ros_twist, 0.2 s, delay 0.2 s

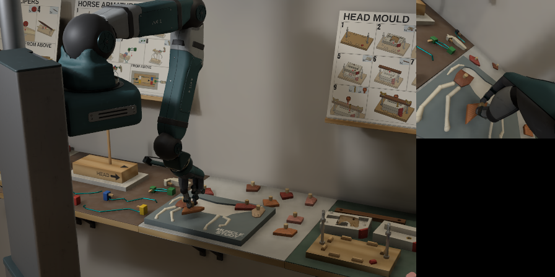R 392 135 64, 0 0 -100, 94 34 0, 2, tips 15 33 124, 16 57 126, 7 44 69. Camera -473 -1338 820, 50 80 -31, 84 -54 -2

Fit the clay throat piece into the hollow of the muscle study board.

twist: {linear: {x: 0.203, y: -0.067, z: 0.000}, angular: {x: -0.09, y: -0.02, z: -0.19}}
gripper: {position: 0.000}
thumb: {thumb_x: 0.000, thumb_y: 0.000, thumb_z: 0.000}
index: {index_x: 0.001, index_y: 0.005, index_z: 0.000}
middle: {middle_x: 0.000, middle_y: -0.005, middle_z: 0.003}
